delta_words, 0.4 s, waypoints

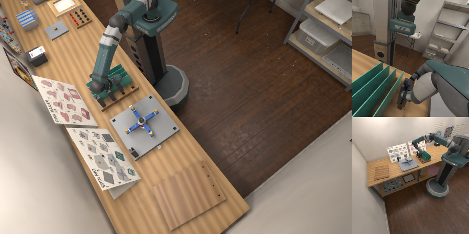R -475 1124 788, -26 90 36, 82 0 58, 12, tips 15 28 124, 15 65 125, 6 44 64. Base. Camera 2100, -7 90 42, 100 8 0

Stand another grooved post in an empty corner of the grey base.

R left 1 up 66 near 5 tipnear 1 cw 2 tipleft 3 close 12t501515496i502486496m500501499 B500500500
